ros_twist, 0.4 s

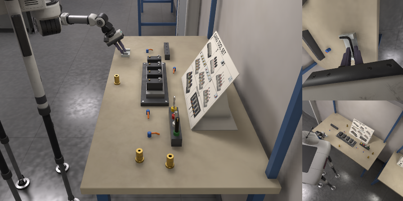R 649 117 883, 45 -22 -86, -78 37 -50, 11. Base. Camera 122 -1378 1610, 35 74 -57, 90 -44 0

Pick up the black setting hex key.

twist: {linear: {x: 0.000, y: 0.000, z: 0.010}, angular: {x: 0.00, y: 0.00, z: 0.00}}
gripper: {position: 0.000}
cmd_vel: {linear: {x: 0.000, y: 0.000}, angular: {z: 0.000}}
